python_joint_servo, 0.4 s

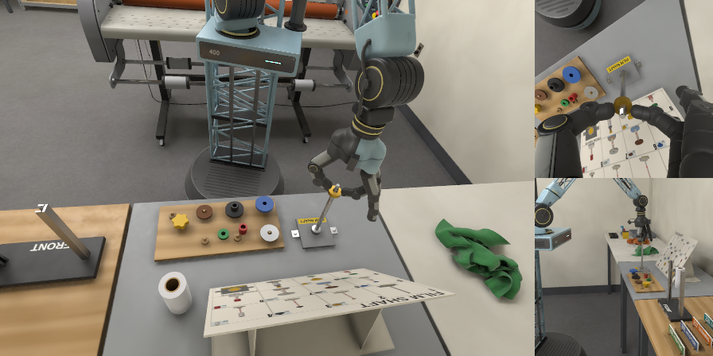R joints -40 37 -9 101 3 40 -43, 648 364 211, 8 -2 -100, 27 96 0, 23, tips 0 -26 158, 30 94 177, 0 20 160, -30 95 176. Torso joints 579. Base. Camera 1073 194 701, -66 0 -75, -13 99 11
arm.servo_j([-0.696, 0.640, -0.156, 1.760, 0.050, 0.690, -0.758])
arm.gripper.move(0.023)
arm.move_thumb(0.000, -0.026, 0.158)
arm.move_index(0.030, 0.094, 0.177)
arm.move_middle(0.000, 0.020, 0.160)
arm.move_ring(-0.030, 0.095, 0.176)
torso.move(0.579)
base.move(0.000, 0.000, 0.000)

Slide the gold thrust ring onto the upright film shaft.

arm.servo_j([-0.943, 0.674, -0.348, 1.902, -0.219, 0.394, -0.409])
arm.gripper.move(0.008)
arm.move_thumb(0.000, -0.020, 0.156)
arm.move_index(0.030, 0.095, 0.177)
arm.move_middle(0.000, 0.013, 0.156)
